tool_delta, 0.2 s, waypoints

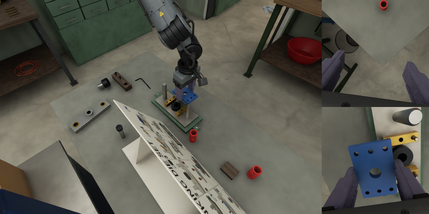R 73 543 489, 0 100 0, -76 0 -65, 58. L 402 319 161, -14 99 -8, 27 11 96, 94. Base. Camera 627, -4 79 61, 100 5 0

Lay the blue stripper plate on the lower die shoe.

R500514500500500500490 L500500500 B500500500
